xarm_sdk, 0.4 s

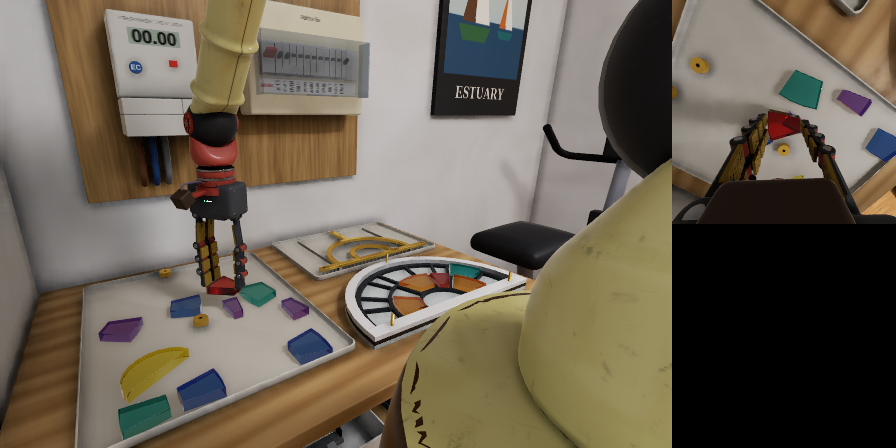R 625 -109 70, 1 1 -100, -96 -29 -1, 52. Base. Camera 92 251 361, 57 -76 -30, -80 -60 0
arm.set_servo_cartesian([625.1, -108.9, 69.8, -179.2, 0.1, -73.3])
arm.set_gripper_position(337)
base.move(0.0, 0.0, 0.0)

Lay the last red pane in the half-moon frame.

arm.set_servo_cartesian([534.3, -191.0, 70.0, -179.8, -0.2, -73.3])
arm.set_gripper_position(306)
